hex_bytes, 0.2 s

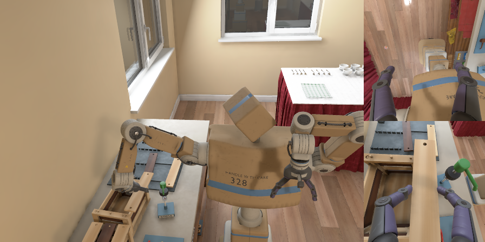R -280 1066 1156, 20 78 60, 96 -4 -27, 49, tips 0 -32 145, 0 34 146. L 363 832 832, 0 100 0, -99 0 17, 126, tips 0 75 146, 0 -74 147. Base. Camera 1271, -3 50 86, 100 6 0

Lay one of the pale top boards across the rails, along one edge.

78D7FD861800800800BAB8008008008008008007F98007FE800800800000800800800800800800800800800
